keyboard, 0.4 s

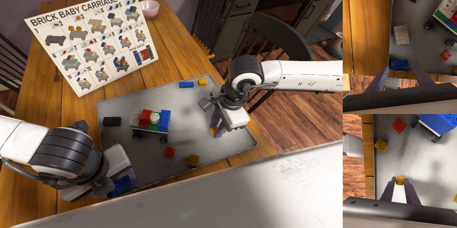R 155 491 253, 0 100 0, -25 0 97, 30. L -152 478 77, 0 100 0, 84 0 55, 76. Base. Head -14 57. Camera 1289, 0 84 55, 100 0 0

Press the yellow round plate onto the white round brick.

R> a70 r52 w6 e8 x10
